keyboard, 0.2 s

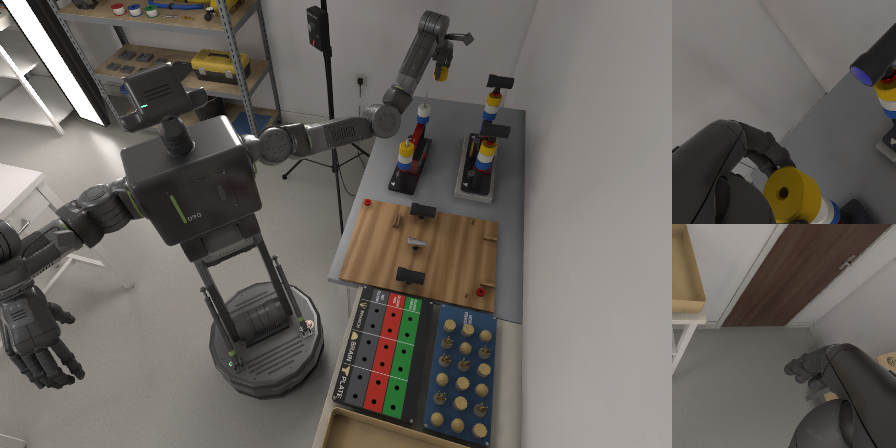R -505 676 264, 0 100 -1, 46 -1 -89, 96, tips 15 -12 123, 21 106 124, 4 106 125, -13 107 122, -28 104 102. L 317 763 1227, 0 100 -1, -49 -1 -87, 39, tips 15 -18 124, 24 -73 125, 6 -72 125, -10 -42 56, -22 -42 51. Base. Camera 1126, -4 79 61, 100 5 0

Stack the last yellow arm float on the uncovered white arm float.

L> a13 f31 w32 q3 x15
